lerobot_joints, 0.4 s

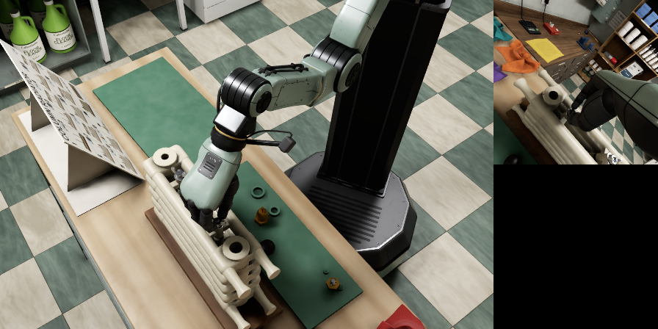R joints 17 36 87 1 -86 -1, 756 -179 262, 0 0 -100, 97 -26 0, 4, tips 19 39 149, 22 71 149, 8 53 80, -14 50 72. Torso joints 792. Base. Camera 1227 77 1126, -56 -23 -79, -38 93 0
{"j1.pos": 16.7, "j2.pos": 35.9, "j3.pos": 86.7, "j4.pos": 1.1, "j5.pos": -85.7, "j6.pos": -1.2, "grip.pos": 3, "thumb_x.pos": 19.0, "thumb_y.pos": 38.9, "thumb_z.pos": 148.6, "index_x.pos": 21.6, "index_y.pos": 70.8, "index_z.pos": 149.1, "middle_x.pos": 8.2, "middle_y.pos": 52.8, "middle_z.pos": 79.7, "ring_x.pos": -13.5, "ring_y.pos": 49.5, "ring_z.pos": 71.5, "t1.pos": 791.8, "forward.pos": 0.0, "left.pos": 0.0, "turn_left.pos": 0.0}

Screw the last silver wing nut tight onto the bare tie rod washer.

{"j1.pos": 11.8, "j2.pos": 36.5, "j3.pos": 85.3, "j4.pos": -14.9, "j5.pos": -87.4, "j6.pos": 20.7, "grip.pos": 5, "thumb_x.pos": 19.8, "thumb_y.pos": 38.5, "thumb_z.pos": 148.6, "index_x.pos": 21.6, "index_y.pos": 72.7, "index_z.pos": 149.7, "middle_x.pos": 8.2, "middle_y.pos": 52.8, "middle_z.pos": 90.0, "ring_x.pos": -13.5, "ring_y.pos": 48.5, "ring_z.pos": 78.7, "t1.pos": 791.8, "forward.pos": 0.0, "left.pos": 0.0, "turn_left.pos": 0.0}
